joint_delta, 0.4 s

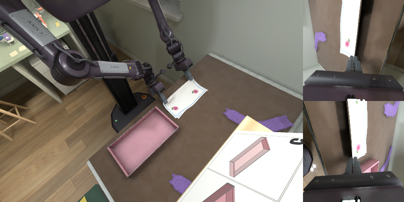R joints 41 -3 -121 62 -5 -64 36, 377 77 51, 64 0 -77, 77 0 64, 2. L joints -25 32 -21 87 7 -19 -55, 378 297 53, 64 0 -77, -77 -1 -64, 2. Torso joints 935. Base. Camera 696 -196 736, -46 28 -84, 68 72 -14

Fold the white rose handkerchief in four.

R478461421452562478520502 L486480483457557585480498 B500500500
